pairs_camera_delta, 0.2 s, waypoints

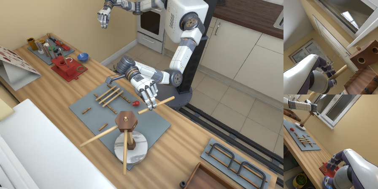R -276 -509 1223, -17 91 38, -20 35 -91, 20, tips 15 29 124, 24 64 126, 6 64 125, -10 40 66, -21 39 60. L 36 46 656, 47 88 12, -29 2 96, 8, tips 15 -35 124, 24 -59 126, 7 -58 126, -10 -43 56, -22 -41 51. Base. Camera 850, 0 -62 -78

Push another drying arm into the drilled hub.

R: position x=+0 y=+0 z=+0 grip=+1 thumb thumb_x=+0 thumb_y=-1 thumb_z=+0 index index_x=+0 index_y=+0 index_z=+0 middle middle_x=+0 middle_y=+0 middle_z=+0 ring ring_x=+0 ring_y=+0 ring_z=-1 little little_x=+0 little_y=+0 little_z=+0 | L: position x=-2 y=+3 z=-1 rotation rx=+0.0 ry=-0.4 rz=-1.2 grip=-8 thumb thumb_x=+0 thumb_y=-7 thumb_z=-2 index index_x=+0 index_y=+3 index_z=-1 middle middle_x=-1 middle_y=+5 middle_z=-2 ring ring_x=+0 ring_y=+0 ring_z=+0 little little_x=+0 little_y=+0 little_z=+0 | base forward=+0 left=+0 turn_left=+0.0
